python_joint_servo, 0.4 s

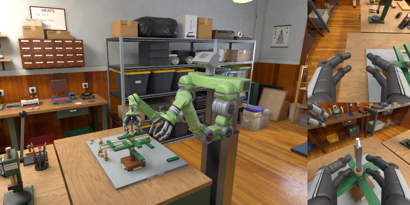R joints 0 10 69 53 86 -116 87, 634 -16 257, 40 73 -55, 88 -48 0, 34, tips 19 -25 147, 18 25 147, -18 26 147, -18 -26 147. L joints 3 -2 85 69 53 -136 140, 601 219 303, 71 1 -70, 1 -100 0, 38, tips 18 27 147, 18 -27 147, -18 -26 147, -18 27 146. Torso joints 656. Base. Camera 1112 1104 749, -48 -84 -25, -87 49 0
right.servo_j([0.005, 0.168, 1.212, 0.927, 1.499, -2.020, 1.524])
right.gripper.move(0.034)
right.move_thumb(0.019, -0.025, 0.147)
right.move_index(0.018, 0.025, 0.147)
right.move_middle(-0.018, 0.026, 0.147)
right.move_ring(-0.018, -0.026, 0.147)
left.servo_j([0.053, -0.034, 1.485, 1.203, 0.917, -2.370, 2.438])
left.gripper.move(0.038)
left.move_thumb(0.018, 0.027, 0.147)
left.move_index(0.018, -0.027, 0.147)
left.move_middle(-0.018, -0.026, 0.147)
left.move_ring(-0.018, 0.027, 0.146)
torso.move(0.656)
base.move(0.000, 0.000, 0.000)

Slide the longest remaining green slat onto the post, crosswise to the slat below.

right.servo_j([0.067, 0.147, 1.300, 0.918, 1.593, -2.111, 1.592])
right.gripper.move(0.037)
right.move_thumb(0.019, -0.026, 0.147)
right.move_index(0.018, 0.027, 0.147)
left.servo_j([-0.055, -0.093, 1.512, 1.243, 0.871, -2.367, 2.465])
left.gripper.move(0.036)
left.move_thumb(0.018, 0.026, 0.147)
left.move_index(0.018, -0.026, 0.147)
left.move_middle(-0.018, -0.025, 0.147)
left.move_ring(-0.018, 0.026, 0.146)
